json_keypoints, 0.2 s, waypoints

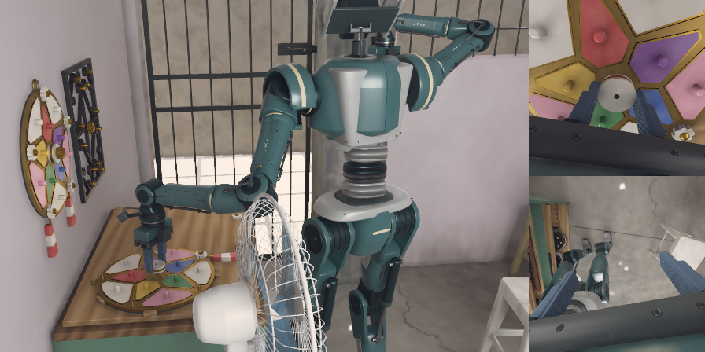R 285 -304 455, 0 0 -100, 0 -100 0, 110. L 86 601 64, -1 3 -100, 63 -78 -2, 46. Base. Camera -1118 867 753, 84 -42 -34, -45 -89 -1
{"right": {"points": [284.6, -303.6, 575.1, 284.7, -238.7, 455.1, 284.5, -368.7, 455.1]}, "left": {"points": [87.1, 598.0, 183.8, 107.1, 575.5, 63.0, 65.6, 626.7, 64.6]}, "base": [0.0, 0.0, 0.000]}

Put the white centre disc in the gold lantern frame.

{"right": {"points": [284.6, -303.8, 575.0, 284.7, -238.8, 455.0, 284.6, -368.8, 455.0]}, "left": {"points": [91.7, 591.7, 180.5, 105.2, 577.2, 58.9, 70.1, 620.6, 62.7]}, "base": [0.1, 0.0, 0.000]}
